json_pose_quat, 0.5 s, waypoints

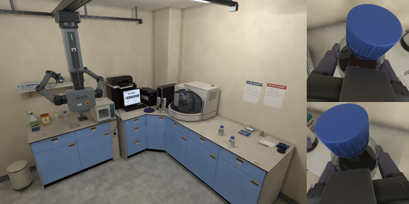R 701 -64 1542, 72 47 -51, 55 -84 0, 72. L 705 116 1540, 73 -45 -51, -52 -85 1, 73. Base. Camera -2218 377 2124, 77 -53 -35, -56 -83 0
{"right": {"position": [0.701, -0.064, 1.542], "rotation": [0.144, -0.832, -0.246, -0.476], "gripper": 0.072}, "left": {"position": [0.705, 0.116, 1.540], "rotation": [0.137, 0.837, -0.234, 0.476], "gripper": 0.073}, "base": [0.000, 0.000, 0.000]}

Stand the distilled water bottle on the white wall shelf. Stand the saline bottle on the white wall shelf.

{"right": {"position": [0.736, -0.044, 1.510], "rotation": [0.130, -0.836, -0.224, -0.484], "gripper": 0.062}, "left": {"position": [0.734, 0.112, 1.508], "rotation": [0.122, 0.842, -0.208, 0.482], "gripper": 0.063}}
